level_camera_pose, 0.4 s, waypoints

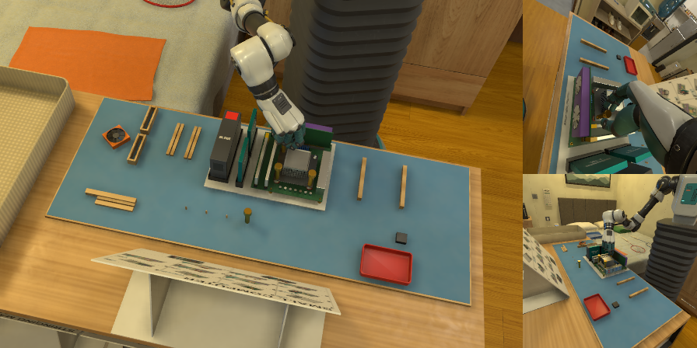R 105 1014 780, -1 100 0, 77 0 -64, 20, tips 15 29 124, 24 64 125, 6 65 125, -10 41 62, -22 40 56. Base. Camera 1113, 4 83 55, 100 -5 0
R526754445499600500577500436020t500500500i500500500m500500500r500500500l500500500 B500500500

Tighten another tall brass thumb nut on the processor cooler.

R526754445500600500599500514021r500500503l500500502
